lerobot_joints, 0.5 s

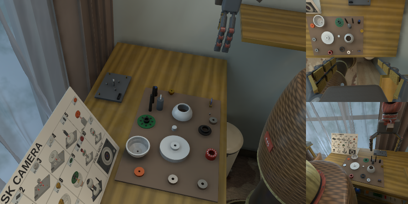R joints 47 4 36 110 -1 31 -39, 330 -326 336, 0 -1 -100, -12 -99 1, 132. Torso joints 424. Camera 563 521 829, -2 -72 -69, -100 -4 6
{"j1.pos": 47.1, "j2.pos": 3.6, "j3.pos": 35.6, "j4.pos": 109.5, "j5.pos": -1.1, "j6.pos": 30.9, "j7.pos": -39.1, "grip.pos": 100, "t1.pos": 424.5}

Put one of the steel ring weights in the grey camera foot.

{"j1.pos": 36.7, "j2.pos": -2.5, "j3.pos": 37.7, "j4.pos": 117.4, "j5.pos": 0.0, "j6.pos": 27.2, "j7.pos": -27.1, "grip.pos": 100, "t1.pos": 424.5}
